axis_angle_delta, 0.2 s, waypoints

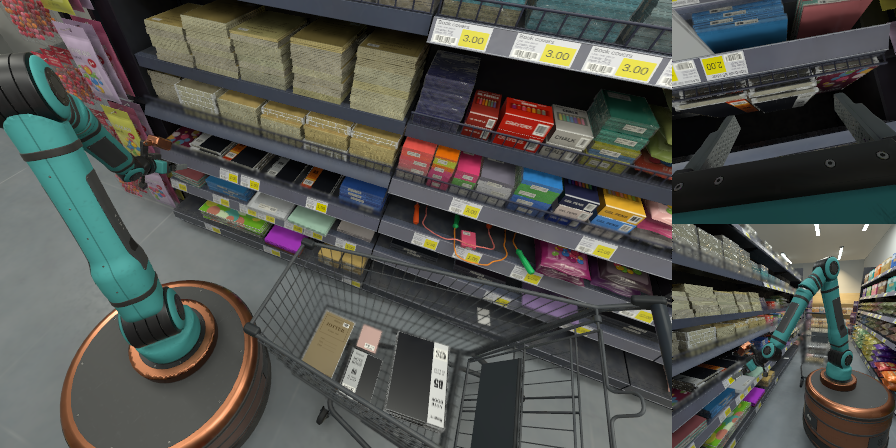R 556 491 637, 80 21 -56, -26 97 0, 110. Base. Camera -10 -597 1497, 57 29 -76, 50 -87 4

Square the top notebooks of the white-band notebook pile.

position: 2.2 1.2 -1.8; rotation: 0.21 -0.94 -0.26 6.9
base: 0.0 0.0 0.0
